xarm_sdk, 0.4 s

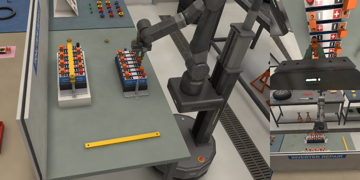R 392 -110 127, 0 -14 -99, 100 1 0, 19. Base. Camera 765 1121 1067, -21 -70 -68, -97 21 8
arm.set_servo_cartesian([391.6, -110.5, 127.4, 179.9, 8.0, 90.6])
arm.set_gripper_position(145)
base.move(0.0, 0.0, 0.0)

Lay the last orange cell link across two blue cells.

arm.set_servo_cartesian([391.5, -110.4, 125.8, 179.8, 8.0, 90.6])
arm.set_gripper_position(0)
